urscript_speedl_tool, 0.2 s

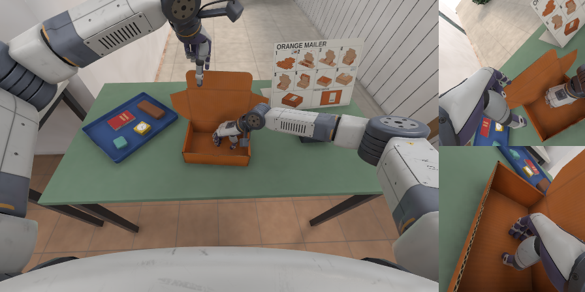R 26 608 437, 0 100 1, -94 0 35, 41, tips 15 20 124, 21 77 125, 5 76 125, -12 78 122, -28 81 109. L -46 294 470, -1 100 -9, -16 -9 -98, 56, tips 15 2 125, 15 -95 126, 6 -43 74, -10 -40 66, -22 -39 59. Base. Head 0 55. Camera 1405, 0 81 58, 100 0 0

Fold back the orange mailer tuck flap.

speedl(in_tool([0.000, 0.000, 0.000, 0.00, 0.00, 0.00]), a=5) # right
rq_move(135) # right
set_thumb([0.000, 0.000, 0.000]) # right
set_index([0.000, 0.000, 0.000]) # right
set_middle([0.000, 0.000, 0.000]) # right
set_ring([0.000, 0.000, 0.000]) # right
set_little([0.000, 0.000, 0.000]) # right
speedl(in_tool([0.002, -0.035, 0.001, -0.04, 0.01, -0.07]), a=5) # left
rq_move(117) # left
set_thumb([0.000, -0.015, 0.001]) # left
set_index([0.000, 0.012, 0.001]) # left
set_middle([0.000, 0.000, 0.000]) # left
set_ring([0.000, 0.000, 0.000]) # left
set_little([0.000, 0.000, 0.000]) # left
set_base([0.000, 0.000, 0.00])
set_head([0.00, 0.00])
